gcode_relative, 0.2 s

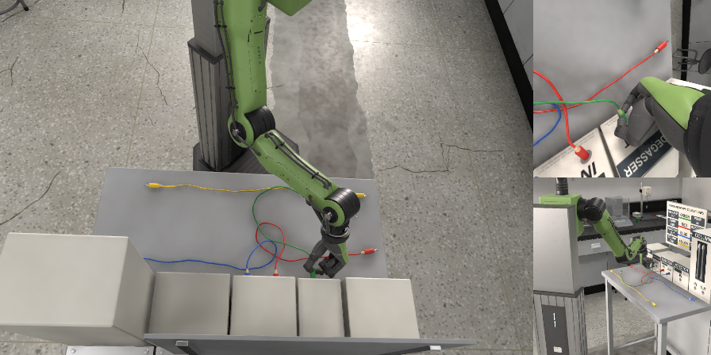R 540 -408 47, 0 -79 -61, 52 52 -68, 2, tips 17 34 106, 18 57 109, 6 45 62, -10 44 55. Base. Camera 546 -714 1008, -24 40 -88, 76 65 9

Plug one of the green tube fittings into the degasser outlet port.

G91 G1 X3.7 Y-4.6 Z-2.6 A0.0 B0.0 C0.0 S0.5
